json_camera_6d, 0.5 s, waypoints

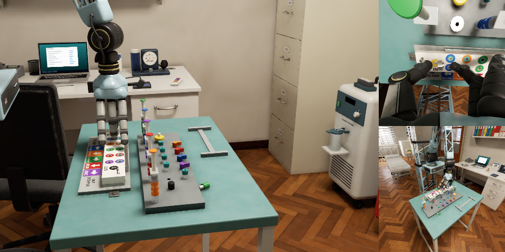R -231 9 1181, 2 94 34, 16 33 -93, 43, tips 0 -35 176, 30 116 164, 0 31 178, -30 123 159. Camera 466, -1 -94 -34
{"arm": {"position": [-0.231, 0.009, 1.181], "rotation": [0.986, -0.073, 0.149, 0.164, 0.335, -0.928], "gripper": 0.043, "thumb": [0.000, -0.035, 0.176], "index": [0.030, 0.116, 0.164], "middle": [0.000, 0.031, 0.178], "ring": [-0.030, 0.123, 0.159]}}

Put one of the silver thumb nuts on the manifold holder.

{"arm": {"position": [-0.230, 0.005, 1.177], "rotation": [0.986, -0.073, 0.149, 0.164, 0.335, -0.928], "gripper": 0.042, "thumb": [0.000, -0.034, 0.176], "index": [0.030, 0.125, 0.157], "middle": [0.000, 0.032, 0.178], "ring": [-0.030, 0.125, 0.157]}}
